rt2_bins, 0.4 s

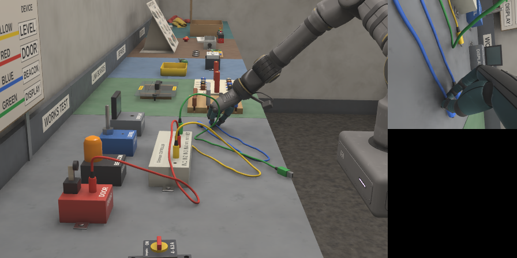R 447 -393 872, 20 -46 -87, 92 40 1, 0, tips 12 34 104, 13 49 106, 5 37 58. Base. Camera 474 1023 1290, 3 -96 -29, -100 -3 1

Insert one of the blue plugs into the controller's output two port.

0 127 129 143 129 128 127 255 128 128 128 128 128 128 128 128 125 128 128 128
